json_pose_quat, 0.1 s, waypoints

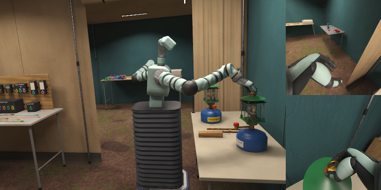R 621 -373 358, 45 28 -85, 51 -86 -1, 19, tips 11 24 104, 18 54 105, 4 58 106. L -2 622 387, 64 -19 -74, -7 -98 19, 30, tips 13 -18 104, 18 -61 105, 3 -60 105. Base. Camera 198 -1804 638, -18 97 -18, 98 17 -7
{"right": {"position": [0.621, -0.373, 0.358], "rotation": [0.076, -0.927, -0.255, -0.263], "gripper": 0.019, "thumb": [0.011, 0.024, 0.104], "index": [0.018, 0.054, 0.105], "middle": [0.004, 0.058, 0.106]}, "left": {"position": [-0.002, 0.622, 0.387], "rotation": [0.103, 0.933, -0.002, 0.346], "gripper": 0.030, "thumb": [0.013, -0.018, 0.104], "index": [0.018, -0.061, 0.105], "middle": [0.003, -0.060, 0.105]}, "base": [0.000, 0.000, 0.000]}

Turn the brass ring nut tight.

{"right": {"position": [0.620, -0.375, 0.357], "rotation": [0.055, -0.945, -0.182, -0.268], "gripper": 0.004, "thumb": [0.017, 0.056, 0.089], "index": [0.016, 0.034, 0.096], "middle": [0.004, 0.043, 0.100]}, "left": {"rotation": [0.105, 0.932, -0.001, 0.346], "index": [0.018, -0.060, 0.105], "middle": [0.003, -0.061, 0.105]}, "base": [0.000, -0.001, -0.001]}
